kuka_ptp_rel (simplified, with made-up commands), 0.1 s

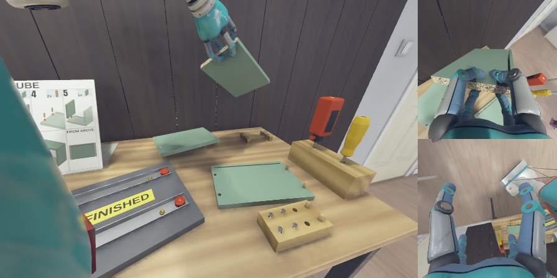R joints 9 147 3 84 -33 104 92, 305 -456 529, 0 0 -100, 0 100 0, 126, tips 0 -73 123, 72 0 123, 0 72 123, -72 0 123. L joints 66 91 -50 123 -119 65 37, 525 382 342, 77 6 -64, 61 -37 70, 21, tips 0 15 122, 15 0 122, 0 -19 122, -18 0 121. Torso joints 447. Base. Head 46 26. Camera 141 66 291, 63 65 -43, 72 -70 0

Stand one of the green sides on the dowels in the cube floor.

L: PTP_REL {A1 1.33, A2 -2.82, A3 -0.23, A4 -0.73, A5 -0.01, A6 4.35, A7 3.69}
L: GRIP(5.5)
L: SET_index({index_x 1.0, index_y 0.0, index_z 0.0})
SET_base({forward 0.4, left 0.0, turn_left 0.00})
